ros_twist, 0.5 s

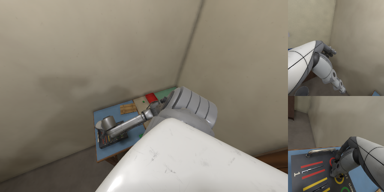R 543 -154 46, -1 0 -100, 98 19 -1, 4, tips 17 36 122, 18 66 124, 7 47 80, -11 43 71. L 281 419 756, 50 -55 -67, -80 -60 -11, 104, tips 9 10 133, 25 -112 135, 7 -113 135, -11 -113 131. Base. Head -58 47. Camera 95 -64 822, 36 -57 -74, -84 -54 0

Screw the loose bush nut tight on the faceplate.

right_twist: {linear: {x: 0.000, y: 0.000, z: 0.000}, angular: {x: 0.00, y: 0.00, z: 0.00}}
right_gripper: {position: 0.001}
right_thumb: {thumb_x: 0.003, thumb_y: 0.020, thumb_z: -0.005}
right_index: {index_x: 0.003, index_y: -0.019, index_z: -0.006}
right_middle: {middle_x: 0.000, middle_y: 0.001, middle_z: -0.004}
right_ring: {ring_x: 0.000, ring_y: 0.000, ring_z: -0.005}
left_twist: {linear: {x: 0.000, y: -0.001, z: 0.000}, angular: {x: 0.00, y: 0.00, z: 0.00}}
left_gripper: {position: 0.104}
left_thumb: {thumb_x: 0.000, thumb_y: 0.000, thumb_z: 0.000}
left_index: {index_x: 0.000, index_y: 0.000, index_z: 0.000}
left_middle: {middle_x: 0.000, middle_y: 0.000, middle_z: 0.000}
left_ring: {ring_x: 0.000, ring_y: 0.000, ring_z: 0.000}
cmd_vel: {linear: {x: 0.000, y: 0.000}, angular: {z: 0.000}}
head: {pan: 0.00, tilt: 0.00}
